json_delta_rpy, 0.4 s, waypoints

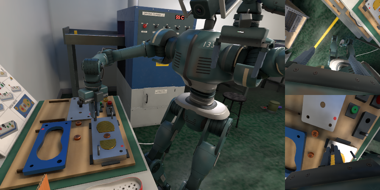R 468 -222 72, 0 0 -100, -100 -8 0, 12. L 215 193 334, 0 0 -100, 0 -100 0, 110. Base. Camera 772 347 444, -66 -63 -40, -71 70 6

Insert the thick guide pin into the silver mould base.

{"right": {"position": {"x": 0.0, "y": 0.1, "z": -11.7}, "grip": 0.00}}
